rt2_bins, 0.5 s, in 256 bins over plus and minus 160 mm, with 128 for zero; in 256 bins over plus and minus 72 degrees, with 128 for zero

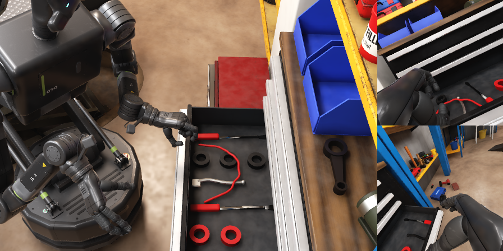R 557 -98 756, 51 61 -60, 71 -70 -10, 96, tips 15 -12 123, 21 106 124, 4 106 125, -13 107 122, -28 104 102. L 424 236 615, 58 19 -79, -58 -59 -57, 17, tips 17 -24 106, 17 -69 108, 6 -44 74, -10 -40 66, -21 -39 60. Camera 1092 -391 1740, -48 45 -75, 68 73 0

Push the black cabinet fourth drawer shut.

0 128 128 128 128 128 128 0 128 128 128 128 128 128 128 128 128 128 128 128 128 128 128 119 117 129 129 123 125 210 128 128 128 128 128 128 128 128 128 128 128 128 128 128 128
